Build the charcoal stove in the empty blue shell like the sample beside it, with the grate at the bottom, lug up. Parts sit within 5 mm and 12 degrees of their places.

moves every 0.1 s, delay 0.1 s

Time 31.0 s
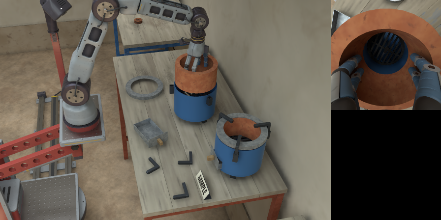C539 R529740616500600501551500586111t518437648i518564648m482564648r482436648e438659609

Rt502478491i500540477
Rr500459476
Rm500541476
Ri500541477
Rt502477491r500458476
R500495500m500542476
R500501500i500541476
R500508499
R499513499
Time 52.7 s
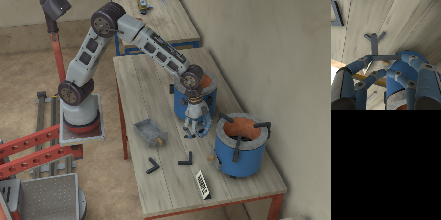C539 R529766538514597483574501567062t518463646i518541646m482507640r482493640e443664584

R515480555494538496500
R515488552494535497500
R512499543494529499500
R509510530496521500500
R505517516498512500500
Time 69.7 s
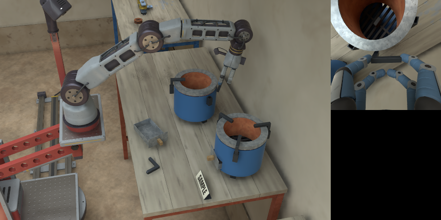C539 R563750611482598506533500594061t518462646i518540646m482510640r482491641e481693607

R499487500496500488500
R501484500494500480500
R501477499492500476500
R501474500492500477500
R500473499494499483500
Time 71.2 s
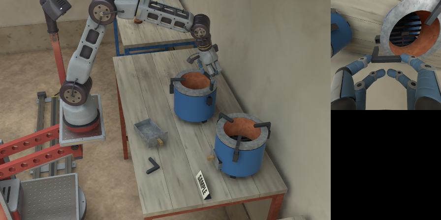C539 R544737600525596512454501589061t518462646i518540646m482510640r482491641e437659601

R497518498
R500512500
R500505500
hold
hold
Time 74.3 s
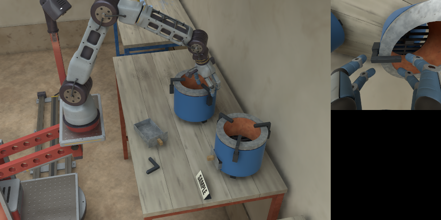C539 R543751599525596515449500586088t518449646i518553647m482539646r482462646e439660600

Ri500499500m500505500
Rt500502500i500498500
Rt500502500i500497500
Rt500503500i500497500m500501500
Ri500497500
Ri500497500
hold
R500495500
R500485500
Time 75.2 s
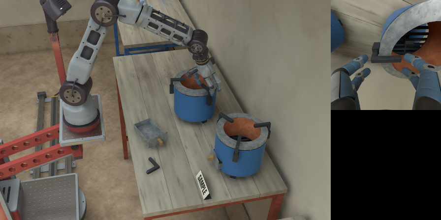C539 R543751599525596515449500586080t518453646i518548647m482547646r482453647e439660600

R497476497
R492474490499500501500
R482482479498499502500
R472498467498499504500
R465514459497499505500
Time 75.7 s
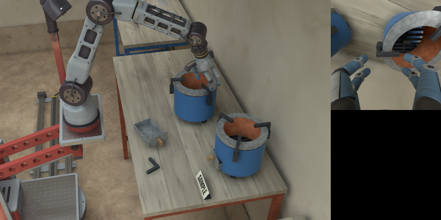C539 R539741595524596514449500586079t518453646i518548647m482547646r482453647e434658600

R463525456497498505500
R461530455497498505500
R461532455497498505500
R462531455496498505500
R462532456496498506500
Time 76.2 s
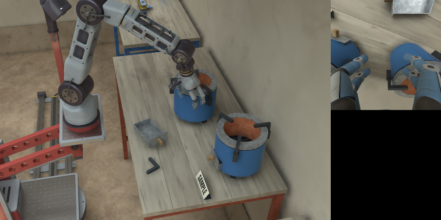C539 R520753573516598510446500584079t518453646i518548647m482547646r482453647e428656594

R462532456496499506500
R462532456496499505500
R462532455496498505500
R462533456496498505500
R464534459496498505500
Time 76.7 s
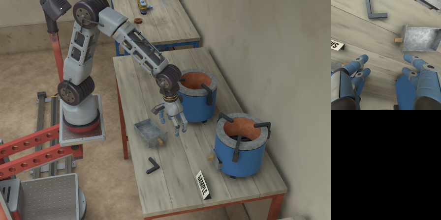C539 R502768553508600505444500583079t518453646i518548647m482547646r482453647e427657587

R468534463497499504500
R476531472497499503500
R485525482
R492516492
R497507497499500501500
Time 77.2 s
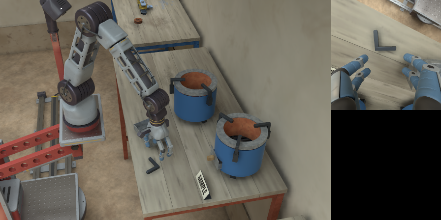C539 R486786534501600501442500581079t518453646i518548647m482547646r482453647e430660577

hold
R501500500
hold
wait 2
R500508500
R501516501
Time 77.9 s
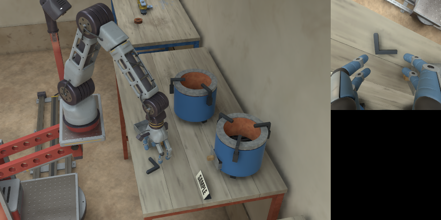C539 R485787533500600500442500581079t518453646i518548647m482547646r482453647e431661576

R501524501
R500524501
R500521500
R500514500
R500508500
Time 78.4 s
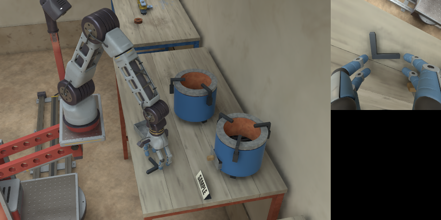C539 R485797533500600500442500581079t518453646i518548647m482547646r482453647e437664572

hold
hold
Rt500502500i500496500m500496500r500503500
Rt500506500i500493500m500493500r500507500
Rt500509500i500489500m500489500r500510500
Rt500510500i500488500m500488500r500512500
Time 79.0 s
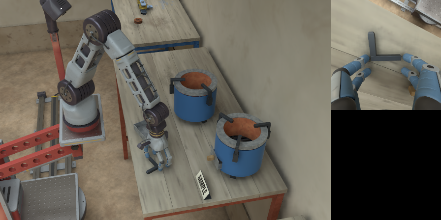C539 R485799533500600500442500581075t518455646i518546646m482545646r482455647e438665571

Rt500511500i500488500m500488500r500512500
Rt500502500i500495500m500498500r500503500
Rt500509498i500484498m500492499r500508498
Rt500516496i500474495m500482495r500515496
Rt500518496i500471494m500479494r500521494
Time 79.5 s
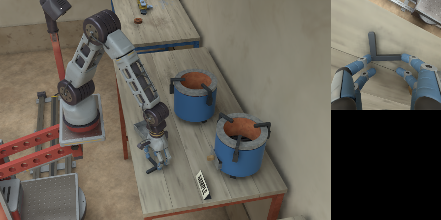C539 R485799533500600500442500581063t518462646i518541646m482530646r482469646e438665571

Rt500521496i500468493m500482495r500519495
Rr500511497
Rm500496500
Rr500501500
R501496500500501499500
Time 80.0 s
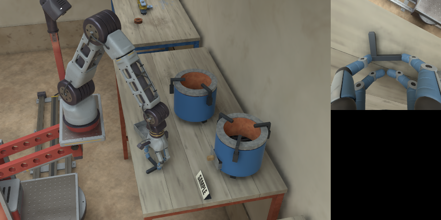C539 R485799534500600500442500581062t518463646i518541646m482510641r482490640e438665571

R501487501500502499500
R503479504500509499500
R506475509501519498500
R510475514502529496500
R512476518502537495500
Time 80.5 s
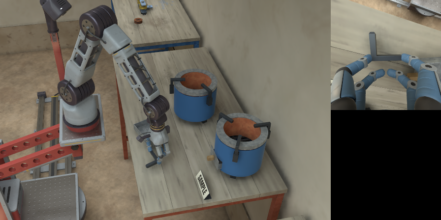C539 R487791536502600501458500591062t518463646i518541646m482510641r482490641e434662575

R514478520501542494500
R514479522501543494500
R514480522500544493500
R515481522499544493500
R515481522498543494500
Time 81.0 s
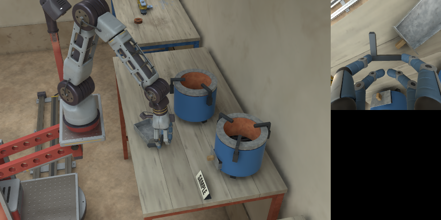C539 R494781545512599497523500597062t518463646i518541646m482510641r482490641e427657585

R514483521498541495500
R513484521497540496500
R514483520496539496500
R514483520496539497500
R514483520496540497500
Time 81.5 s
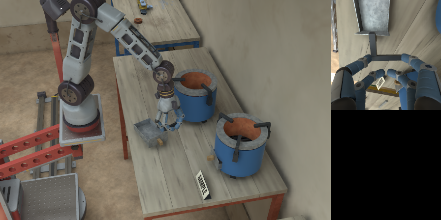C539 R501772555513597481581501558062t518463646i518541646m482510641r482490641e423654594

R515483521495541498500
R516483522494543499500
R517485521494543500500
R515488519495540500500
R513494517496535501500
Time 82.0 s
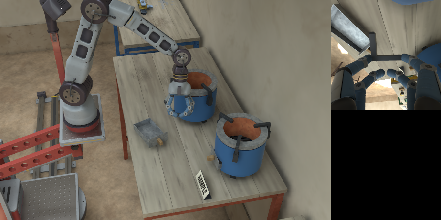C539 R509763566494594467598500482062t518463646i518541646m482510641r482490641e431656599

R509501512497525501500
R506507507498515501500
R502506503499508500500
R501504501500503500500
hold
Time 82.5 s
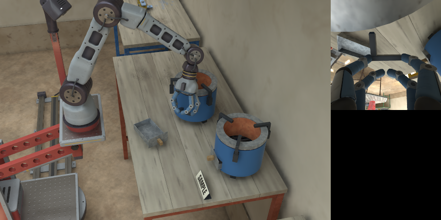C539 R512764571482593467587500451062t518463646i518541646m482510641r482490641e441661600

R500500500
hold
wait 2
R504496507
R508493514501500499500
R509487516506500497500
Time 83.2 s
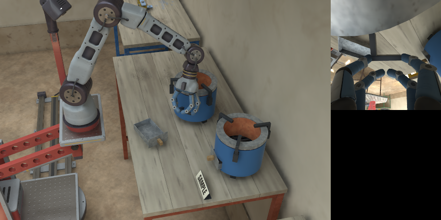C539 R513763573482593467587500451062t518463646i518541646m482510641r482490641e442661601

R507482512511500494500
R506477509516500491500
R505477510520500489500
R505480510523500488500
R506485510523500488500
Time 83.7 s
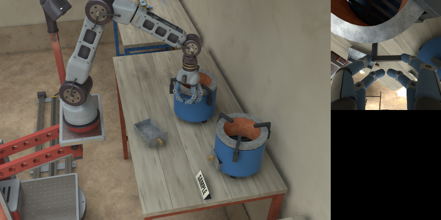C539 R517754580495599491587500451062t518463646i518541646m482510641r482490641e435658600

R506490509522500488500
R505494508518500490500
R503494505
R501494502500500500500
R499489500490500506500
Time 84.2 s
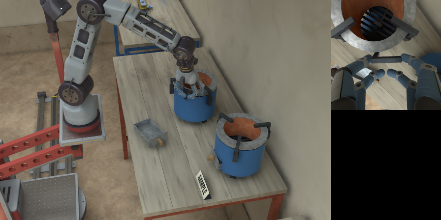C539 R520750584510598519587500451062t518463646i518541646m482510641r482490641e428656596

R499485500482500510500
R500479500478500512500
R500475499478501512500
R500473500484502509500
R501475503491504505500
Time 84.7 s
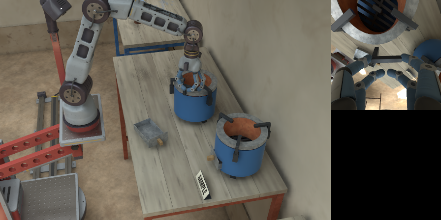C539 R519740583493599488587500451062t518463646i518541646m482510641r482490641e432657601

R505482512496511503500
R509489523498519502500
R513493535499529501500
R515494543499537501500
R518496550499543502500
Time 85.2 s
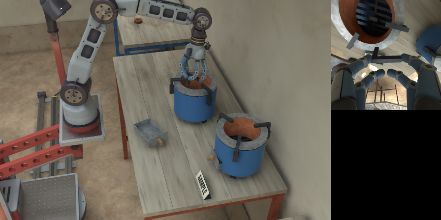C539 R522732594484598485567500426062t518463646i518541646m482510641r482490641e438659604

R519497554500547502500
R520497555500548502500
R520497554500548502500
R518499551501544502500
R515500545501540502500
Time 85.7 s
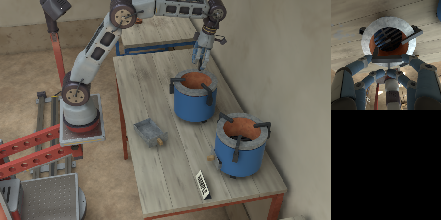C539 R532731621474597502492500400062t518463646i518541646m482510641r482490641e454668611

R512502536501532501500
R510506527501524501500
R505514515501514500500
R502523505
R500524501
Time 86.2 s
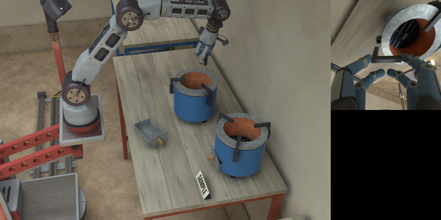C539 R537735636476596514451500413062t518463646i518541646m482510641r482490641e459672615

R501522500500500500500
R500513499
hold
hold
hold
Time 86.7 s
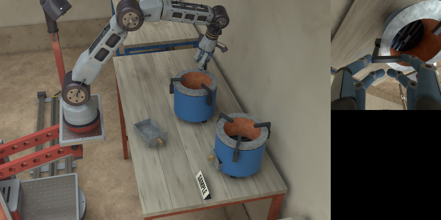C539 R537742636476596514450500413062t518463646i518541646m482510641r482490641e460673615

hold
R500501499501501499500
R500503497
R500505497
R500507499
R500509500
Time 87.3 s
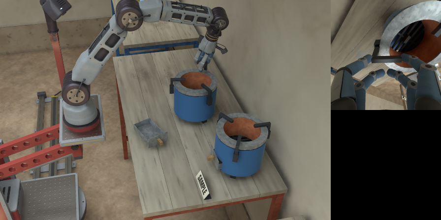C539 R537744635477596515450501414062t518463646i518541646m482510641r482490641e459672614

R500510500
R500510500
R500510500
R500510500
R500508500
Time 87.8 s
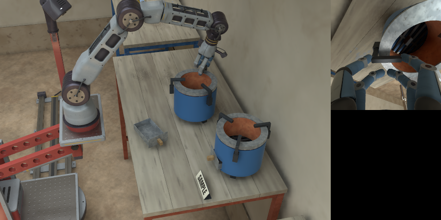C539 R537749635477596515450501414062t518463646i518541646m482510641r482490641e460673614

hold
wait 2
R500501499t500511498i500484498
Rt500501500i500499500
R500500500t500499500i500501500m500501500r500499500
hold
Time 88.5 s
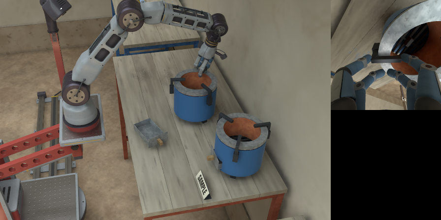C539 R537751635477596515450501414064t518461647i518541646m482510641r482490641e460673614

Rt500500499i500501500m500502500r500498500
Rt500499500m500502500r500498500
Rt500496500i500505500m500506501r500494501
Rt500492500i500508500m500517504r500483504
Rt500490500i500510500m500525505r500474505
Rt500492500i500508500m500527504r500472504
Rt500497500i500504500m500520502
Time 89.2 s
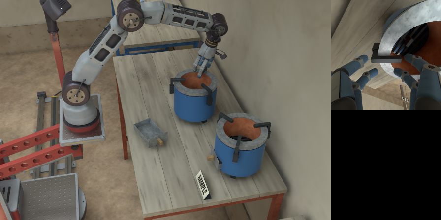C539 R537751635477596515450501414084t518451646i518551646m482531646r482468645e460673614

Ri500501500m500512500r500489501
Rt500502500i500499500
Rt500503500i500498500m500503500
Rt500503500i500497500
Ri500497500
Ri500497500
Ri500497500
Ri500497500
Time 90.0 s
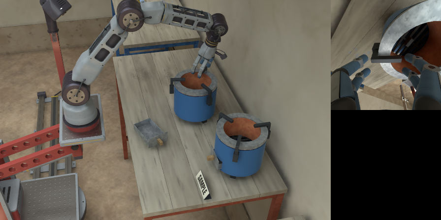C539 R537751635477596515450501414081t518452646i518549646m482547647r482453647e460673614

R500495500
R500486500
R498476497
R493471491500501500500
R484473480500504501500t500498500i500503500m500503500r500497500
R474482468501507501500
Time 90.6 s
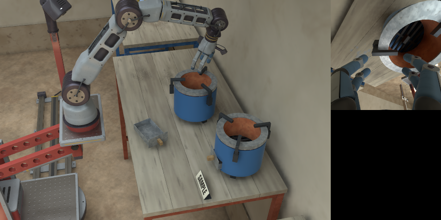C539 R536743634477596515449501414079t518452646i518548646m482547647r482453647e458671613

R466494457501509501500t500497500i500503500m500504500r500496500
R462503452500510501500t500496500i500504500m500504500r500496500
R461509451500510502500t500497500i500502500m500502500
R461511451501510502500t500495500i500505500m500504500r500495500
R461512450501510502500t500498500i500502500m500502500r500498500
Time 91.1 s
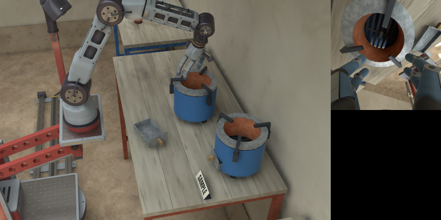C539 R522739616478596519438501422087t518448646i518552647m482552647r482449647e441661604

R461512450500510502500t500496500i500504500m500505500r500496500
R460513451500510501500t500499500i500501500m500502500r500498500
R461514451500510501500t500496500i500505500m500504500r500495500
R462517452500509502500t500495500i500505500m500505500r500495500
R464524454500509502500
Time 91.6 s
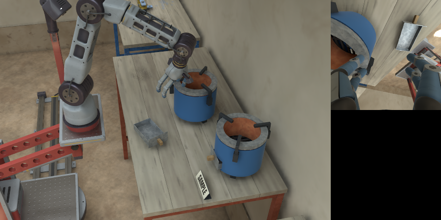C539 R499747588480595526423501436097t518443647i518556647m482556647r482443647e427655596

R467533460500508501500
R472544466500507501500i500501500
R480550475500505501500
R487551484
R493543492499501500500
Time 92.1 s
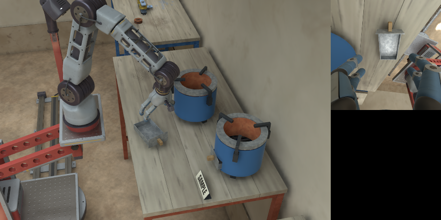C539 R484765569482594529415501447105t518439647i518560647m482561647r482440647e425656589

R497532497
R499518499
R500508500500500500500
hold
hold
